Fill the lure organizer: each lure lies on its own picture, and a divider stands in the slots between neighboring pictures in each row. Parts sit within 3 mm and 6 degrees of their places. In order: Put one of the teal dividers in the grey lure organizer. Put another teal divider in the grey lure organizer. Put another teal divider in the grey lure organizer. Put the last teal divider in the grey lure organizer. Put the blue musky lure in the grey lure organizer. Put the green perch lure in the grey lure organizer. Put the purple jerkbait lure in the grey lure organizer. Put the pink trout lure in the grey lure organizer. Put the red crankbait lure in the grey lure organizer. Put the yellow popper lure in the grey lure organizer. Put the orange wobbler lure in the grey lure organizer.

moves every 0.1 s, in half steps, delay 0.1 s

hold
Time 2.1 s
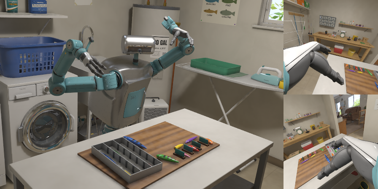C517 R457586619583556498496501400096t515488623i521606624m504606625e387624664 L564556698486563424403508525096t515512623i524395624m506394625e587572783

hold
Li501500500
Li502500500m501500500
Lm502500500
hold
Li501500500
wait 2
R504502501500498500500 L503502503i500502501
R520508510499488504500 L517514515502504499500t500495501i500509501m500506500
R543516518500476508500 L534528528507510498500t500489501i500514501m500512500
R567526529499462512500 L554542544511516497500t500488501i500512500m500512500
R582534535498454514500 L568550556514518495500t500487500i500510499m500512500
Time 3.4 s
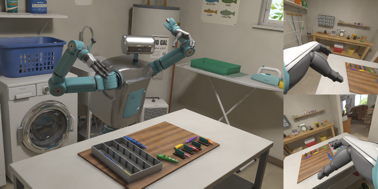C517 R467591624578561514517501401096t515488623i521606624m504606625e389623659 L572563705481567429406508533079t515501624i524409625m506405625e592579789

R589536539496450515500 L570554561514518495500t500488500i500511500m500512500
R591536539494448515500 L570556561514520494500t500488500i500512500m500512500
R591536539494448515500 L571558559514520494500t500487500i500513500m500512500
R591538539492450514500 L571556559514520494500t500489500i500512500m500512500e504562569
R591538539491450512500 L571556559512520493500t500490500i500512500m500512500e496552567
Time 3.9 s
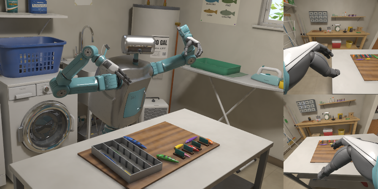C517 R491601636555573541559501419096t515488623i521606624m504606625e397620644 L591579722473577442414508550043t515483624i524427625m506424625e597597808

R588540541491452512500 L571556559513518491500t500491500i500512500m500512500
R585542540489454509500 L569556560513518491500t500491500i500511500m500512500
R583542539490454508500 L569558558513518491500t500490500i500505500m501507500
R583542539488454507500 L567560558513518491500t500490500i500503500m500505500
R583544539488456507500 L566560555513518491500t500498499i500503499m500502499
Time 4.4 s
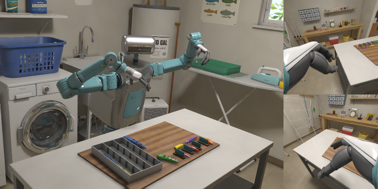C517 R510612645530581551586501448096t515488623i521606624m504606625e415615626 L607593736471584454423508563019t515471625i524438626m506436625e594609822

R579546538488458505500 L562560552511518491500t500496499i500505499m500505499
R575544537489458503500 L560562552511518491500t499500500i501500500m500501500
R569542535487460503500e589498462 L557562551509516490500t500495500i500501500m500502500
R564538532487466501500 L557564549509516490500t500500501i500498501m500500501
R549530526492474500500 L555564548509516490500t500498500i499500500m500501500
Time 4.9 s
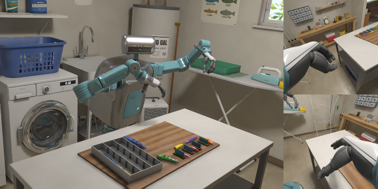C517 R528623655508587549599501483096t515488623i521606624m504606625e439614614 L623609750472590466435508575012t515467624i524441625m506440625e589616829

R535522518496480501500 L554564546508514492500t500501500i500499500m500499500
R518512509496490499500 L550564545508514492500t500499500
L549566547509514490500m500499500
L549566547507514489500
L550564545507514489500e497506503
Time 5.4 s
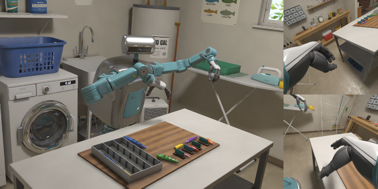C517 R533626657504588547600500492096t515488623i521606624m504606625e445615613 L638629764476594476447508585013t515467624i524440625m506439625e588620832

L549562542506514491500
L545556539506512491500
L535546530506510493500
L523532521504508495500
L512516509
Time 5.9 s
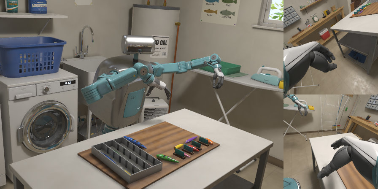C517 R533626657504588547600500492096t515488623i521606624m504606625e445615613 L647640772479596482456507589013t515467624i524440625m506439625e589621830

hold
hold
L500500500
hold
B500500498
B502500493
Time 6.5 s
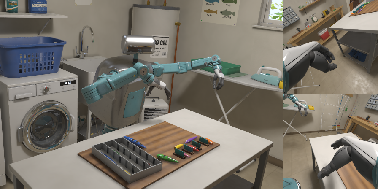C517 R533626657504588547600500492096t515488623i521606624m504606625e445615613 L648641772479596482456507590013t515467624i524440625m506439625e589622830

B504499485
B506498476
R501500498 B508498467
B511498460
B512498454
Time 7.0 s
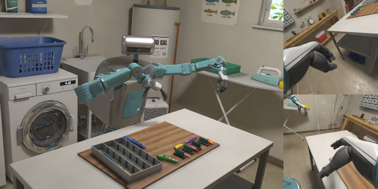C517 R525626648509588546598500481096t515488623i521606624m504606625e433615613 L651641751478596485465507594013t515467624i524440625m506439625e599622814

B514497447
B515496441
B516496436
B517495431
B519495427
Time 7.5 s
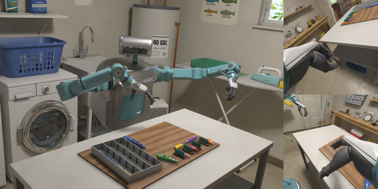C517 R501626629520588542590500456096t515488623i521606624m504606625e406615618 L650641695474596491491507599013t515467624i524440625m506439625e614622775

L498498499501500498500 B520495424
L500500500 B520495421
B520495420
B520495419
Lt500501500 B521494419
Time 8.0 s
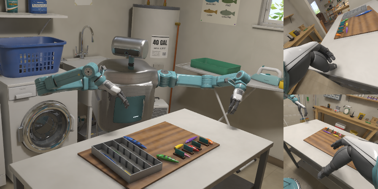C517 R468626615532588534572500431096t515488623i521606624m504606625e375615633 L630641633473596500522507597013t515467624i524440625m506439625e620622720

B521494420
B520495423
B518495425
B518495428
B517496433
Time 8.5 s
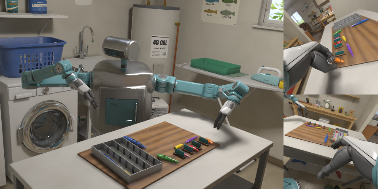C517 R434626612541588523549500413096t515488623i521606624m504606625e349615657 L594641582475596507549506587013t515468624i524440625m506439625e610622667

B516496438
B514497443
B513497449
B511497456
B510498464
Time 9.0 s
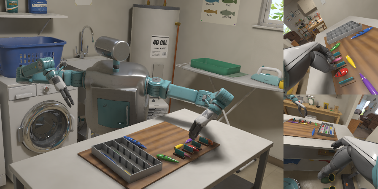C517 R412626615544588515533500405096t515488623i521606624m504606625e336615678 L564641556476596512564506576013t515468624i524440625m506439625e593622633

B508499471
B505499479
B503499487
hold
hold
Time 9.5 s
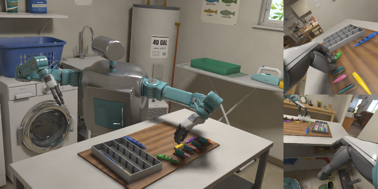C517 R404626617545588512526500403096t515488623i521606624m504606625e333615685 L552641548477596513570507571013t515468624i524440625m506439625e586622622

hold
hold
hold
hold
hold
L502516501
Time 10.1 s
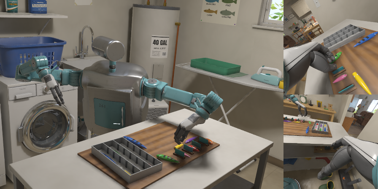C517 R405626617545588512526500403096t515488623i521606624m504606625e333615685 L552641548477596513569507572013t515468624i524440625m506439625e586622623

L504532499
L506540500
L506540502
L504536501
L504534501500498500500
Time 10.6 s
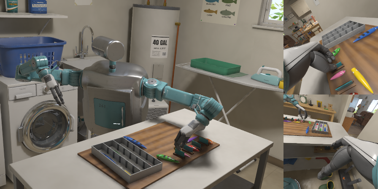C517 R405626617545588512526500403096t515488623i521606624m504606625e333615685 L553650548477596513570507572013t515468624i524440625m506439625e588624625

L502528501
L500524500
L500514500
hold
L500500500
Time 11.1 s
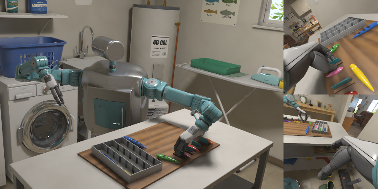C517 R405626617545588512526500403096t515488623i521606624m504606625e333615685 L554655548477596513569507572013t515468624i524440625m506439625e589624626

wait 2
Lt500495500i500504500m500505500
hold
Lt500495500i500505500m500505500
Lt500495500i500505500m500505500
Lt500495500i500505500m500505500
Lt500495500i500505500m500500499
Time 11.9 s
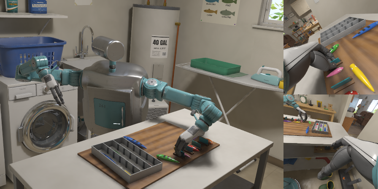C517 R405626617545588512526500403096t515488623i521606624m504606625e333615685 L553655548477596513569507572002t515462625i524445625m506444626e589624626

Lt500497499i499501500m500502499
Lt501493497i499503498m500504498
Lt501488495i498505497m500506498
Lt501488495i498506497m499506497
Lt501488495m499506497
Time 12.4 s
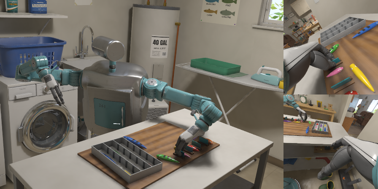C517 R405626617545588512526500403096t515488623i521606624m504606625e333615685 L554655548477596513569507572000t515459624i524447625m507447625e589624626

Lt501488496i499507498
hold
hold
hold
hold
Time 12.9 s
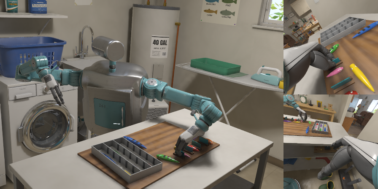C517 R405626617545588512526500403096t515488623i521606624m504606625e333615685 L554655548477596513569507572000t515459624i524447625m506447625e589624626

L500492500
L500476500
L498456499
L496436499500496500500
L481440493500482500500
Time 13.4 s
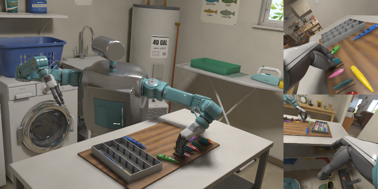C517 R405626617545588512526500403096t515488623i521606624m504606625e333615685 L553647548477596513568507573000t515459624i524447625m506447625e588623625

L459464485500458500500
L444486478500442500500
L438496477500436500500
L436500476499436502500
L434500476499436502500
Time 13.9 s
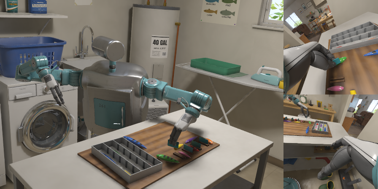C517 R405626617545588512526500403096t515488623i521606624m504606625e333615685 L541642543475597502532506595000t515459624i524447625m506447625e588622626

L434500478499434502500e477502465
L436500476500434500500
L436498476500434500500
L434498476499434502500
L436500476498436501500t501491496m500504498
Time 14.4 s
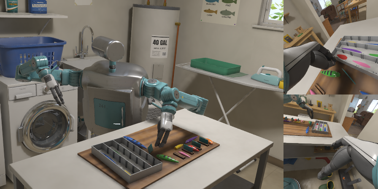C517 R405626617545588512526500403096t515488623i521606624m504606625e333615685 L524642536477597488474506596000t515456623i524449625m506449624e576623611

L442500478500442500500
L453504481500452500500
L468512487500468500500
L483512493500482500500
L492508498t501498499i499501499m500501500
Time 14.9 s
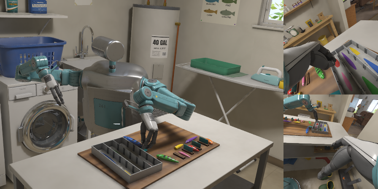C517 R405626617545588512526500403096t515488623i521606624m504606625e333615685 L512643531484596479437506577000t515456623i524449625m506449624e560624599

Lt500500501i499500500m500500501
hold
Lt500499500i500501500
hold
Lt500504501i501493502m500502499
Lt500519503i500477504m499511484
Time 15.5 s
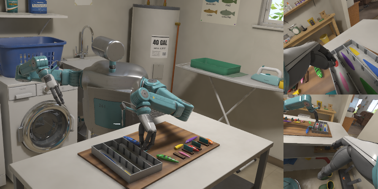C517 R405626617545588512526500403096t515488623i521606624m504606625e333615685 L511644531484596479435506576000t515457624i524448625m506448625e560625599

Lt498540502i496459502m499514466
Lt500547499i492458498m500507457
Li493469495m501498466
Lt501522496i494483495
hold
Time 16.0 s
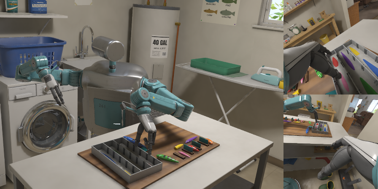C517 R405626617545588512526500403096t515488623i521606624m504606625e333615685 L511644531484596479436506576065t515508624i517398625m506458576e560625599

Lm500499498
hold
L502500501500502500500t500498501i500504501
L501500502501514498500t500492501i500510501
L500500506501528498500t500489501i500513501
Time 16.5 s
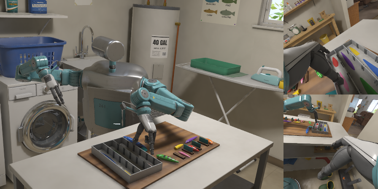C517 R405626617545588512526500403096t515488623i521606624m504606625e333615685 L511644531484596479437506577069t515511623i515399625m506457574e561625600

L502500509502544499500t500487501e537496523
L501500511503556497500i500509491e546494529
L501500513503562497500t500494499i500510485
L501502513503564497500i501510483
L501500513501564496500t500495494i501508489
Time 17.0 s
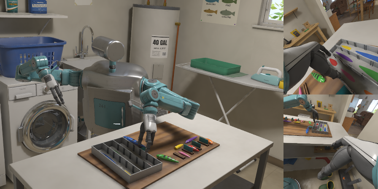C517 R405626617545588512526500403096t515488623i521606624m504606625e333615685 L511644534480597490478506597044t515496625i515419615m506457574e571624606

L501500513502564494500t501490486i501503495
L501500513500564494500t501489483i500503499
L501502513499564496500t501491487
L500500515499564496500t499500501i500503499
L498500514500564494500t499500504i501505499m500500498
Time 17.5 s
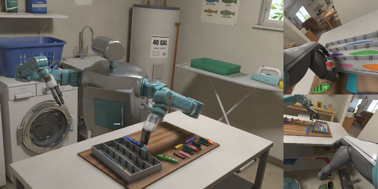C517 R405626617545588512526500403096t515488623i521606624m504606625e333615685 L512644539482598502541505591028t516484609i516425607m506457574e575625610

L496500514500564494500t500498498i500499500m501500500
L498502514497566495500t500498497i500501500m500500499e485496488
L498502514497566495500t500495496i500503499m500500497
L498500516497564495500t500495498i501506498
L498500516495564496500t501494498m500500497
